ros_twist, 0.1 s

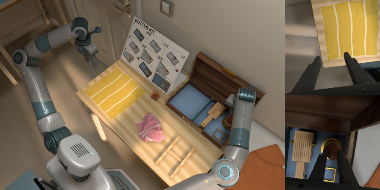R 797 -285 103, 17 0 -99, 0 -100 0, 24. L 457 437 230, 0 0 -100, 0 -100 0, 60. Base. Camera 74 -357 1259, 36 38 -85, 70 -71 -2

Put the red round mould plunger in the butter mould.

right_twist: {linear: {x: -0.001, y: 0.001, z: -0.005}, angular: {x: 0.00, y: 0.00, z: 0.00}}
right_gripper: {position: 0.000}
left_twist: {linear: {x: 0.000, y: 0.000, z: 0.000}, angular: {x: 0.00, y: 0.00, z: 0.00}}
left_gripper: {position: 0.060}
cmd_vel: {linear: {x: 0.000, y: 0.000}, angular: {z: 0.00}}
